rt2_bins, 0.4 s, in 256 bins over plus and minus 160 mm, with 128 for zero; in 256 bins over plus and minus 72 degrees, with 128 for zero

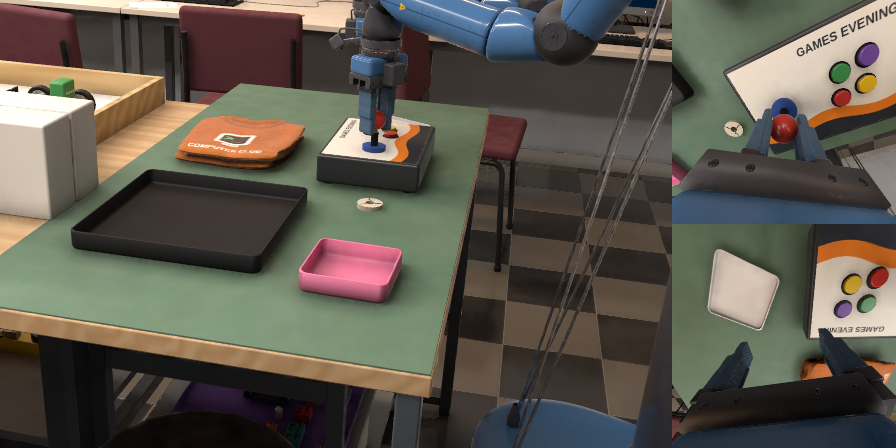R 515 -291 126, 0 0 -100, 0 100 0, 94. L 491 -51 102, 0 0 -100, -68 -73 0, 32. Base. Camera 501 1420 528, 3 -92 -39, -100 -5 5

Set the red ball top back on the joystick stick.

0 128 128 128 128 128 128 0 128 129 126 128 128 82 254 128 128 128
